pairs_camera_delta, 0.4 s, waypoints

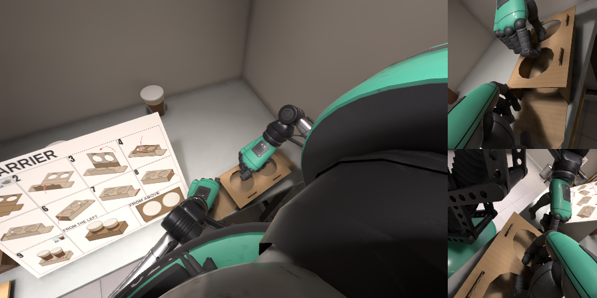R 91 81 607, -5 55 83, -81 46 -36, 9, tips 18 29 106, 18 61 108, 6 44 75, -10 40 66, -21 39 60. L -36 157 580, 0 48 88, -27 85 -46, 21, tips 16 -22 107, 17 -72 107, 6 -43 75, -10 -40 66, -21 -39 59. Base. Head -36 54. Camera 592, 3 -56 -83

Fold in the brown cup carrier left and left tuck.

R: position x=+0 y=+0 z=+0 grip=-9 thumb thumb_x=+1 thumb_y=+11 thumb_z=-4 index index_x=+2 index_y=-11 index_z=-6 middle middle_x=+0 middle_y=+0 middle_z=-4 ring ring_x=+0 ring_y=+0 ring_z=-4 little little_x=+1 little_y=+0 little_z=-3 | L: position x=+0 y=+0 z=+0 thumb thumb_x=+0 thumb_y=+0 thumb_z=+0 index index_x=+0 index_y=+0 index_z=+0 middle middle_x=+0 middle_y=+0 middle_z=+0 ring ring_x=+0 ring_y=+0 ring_z=+0 little little_x=-1 little_y=+0 little_z=+0 | base forward=+0 left=+0 turn_left=+0.0
